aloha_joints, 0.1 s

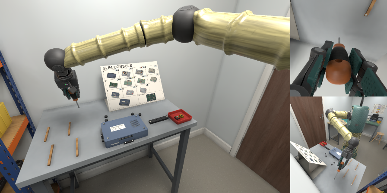R joints 101 23 66 75 69 69 -93, 1010 -137 182, 51 -27 -82, 46 89 -1, 30. Torso joints 665. Base. Camera 329 110 472, 57 -70 -44, -77 -63 1
[1.766, 0.402, 1.152, 1.311, 1.203, 1.206, -1.630, 0.27, 0.665, 0.000, 0.000, 0.000]

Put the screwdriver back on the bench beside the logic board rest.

[1.743, 0.404, 1.134, 1.317, 1.176, 1.167, -1.619, 0.19, 0.665, 0.000, 0.000, 0.000]
